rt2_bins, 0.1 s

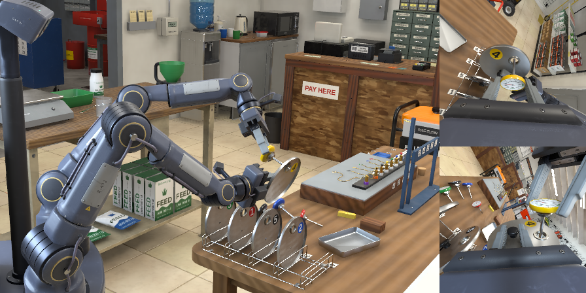R 645 -5 244, 83 54 -10, 26 -23 94, 25. L 631 21 319, 19 -70 -69, -49 -68 55, 52. Camera 157 -1431 793, 22 93 -29, 98 -22 3

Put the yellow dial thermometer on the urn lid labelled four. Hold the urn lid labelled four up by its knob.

0 128 128 128 128 128 128 253 133 121 125 128 128 128 158
